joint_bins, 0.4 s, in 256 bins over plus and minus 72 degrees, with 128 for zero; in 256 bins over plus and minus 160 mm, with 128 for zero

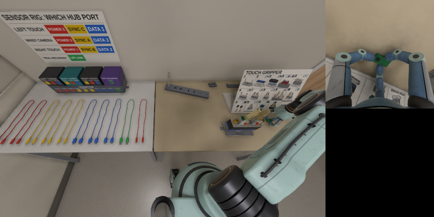R joints 54 66 56 4 56 -154, 377 -545 0, 0 1 -100, -13 99 1, 26, tips 0 -21 132, 19 11 133, -18 10 133. Torso joints 318. Base. Head 0 58. Camera 37 210 705, 53 0 -85, 0 -100 0

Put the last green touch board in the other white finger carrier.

128 126 129 128 130 128 18 128 129 127 126 127 127 130 127 127 128 128 128 128 128 128
